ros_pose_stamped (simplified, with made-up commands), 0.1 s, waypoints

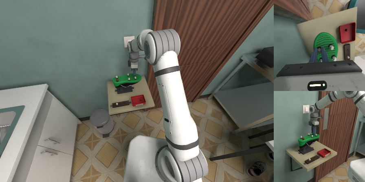R 625 277 158, 0 0 -100, -98 -20 0, 13. Camera -2 161 749, 60 9 -79, 15 -99 0
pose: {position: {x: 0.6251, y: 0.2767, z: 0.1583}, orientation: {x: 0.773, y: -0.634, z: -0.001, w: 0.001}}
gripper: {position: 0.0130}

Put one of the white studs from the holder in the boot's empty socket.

pose: {position: {x: 0.6245, y: 0.2766, z: 0.1571}, orientation: {x: 0.598, y: -0.802, z: -0.002, w: 0.001}}
gripper: {position: 0.0230}
